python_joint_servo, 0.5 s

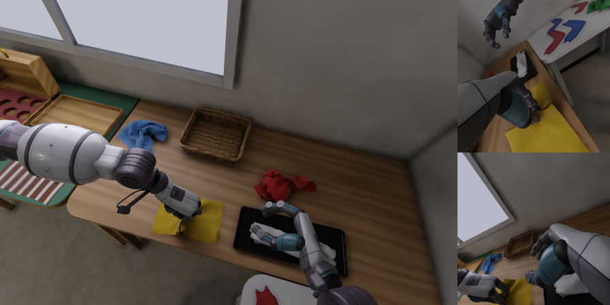R joints 100 77 -89 118 103 -12 43, 674 -216 201, 2 86 -52, 100 -3 0, 37, tips 21 29 153, 30 87 154, 6 87 154. L joints 103 45 -93 113 77 -44 -6, 623 8 49, 0 -1 -100, -27 96 -1, 0, tips 22 -43 154, 30 -62 155, 5 -64 156. Torso joints 410. Base. Camera 441 -191 777, 54 22 -81, 46 -88 7
right.servo_j([1.750, 1.351, -1.547, 2.052, 1.800, -0.217, 0.758])
right.gripper.move(0.037)
right.move_thumb(0.021, 0.029, 0.153)
right.move_index(0.030, 0.087, 0.154)
right.move_middle(0.006, 0.087, 0.154)
left.servo_j([1.802, 0.779, -1.626, 1.970, 1.348, -0.768, -0.107])
left.gripper.move(0.000)
left.move_thumb(0.022, -0.043, 0.154)
left.move_index(0.030, -0.062, 0.155)
left.move_middle(0.005, -0.064, 0.156)
torso.move(0.410)
base.move(0.000, 0.000, 0.000)

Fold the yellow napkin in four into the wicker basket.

right.servo_j([1.752, 1.351, -1.547, 2.053, 1.797, -0.218, 0.762])
right.gripper.move(0.038)
left.servo_j([1.872, 0.792, -1.604, 2.005, 1.411, -0.821, -0.095])
left.move_thumb(0.023, -0.061, 0.149)
left.move_index(0.029, -0.052, 0.151)
left.move_middle(0.006, -0.058, 0.152)
